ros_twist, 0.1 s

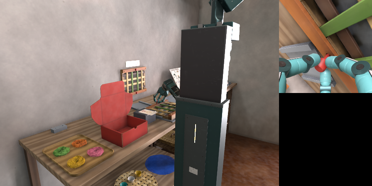R 239 512 71, 4 54 -84, -90 -34 -27, 13, tips 0 -18 151, 8 4 151, -16 9 152. Base. Camera -971 -324 492, 74 63 -23, 65 -76 -3

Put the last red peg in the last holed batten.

twist: {linear: {x: 0.001, y: 0.001, z: -0.020}, angular: {x: 0.00, y: 0.00, z: 0.00}}
gripper: {position: 0.000}
thumb: {thumb_x: 0.000, thumb_y: 0.000, thumb_z: 0.000}
index: {index_x: 0.000, index_y: 0.000, index_z: 0.000}
middle: {middle_x: 0.000, middle_y: 0.000, middle_z: 0.000}
cmd_vel: {linear: {x: 0.000, y: 0.000}, angular: {z: 0.00}}
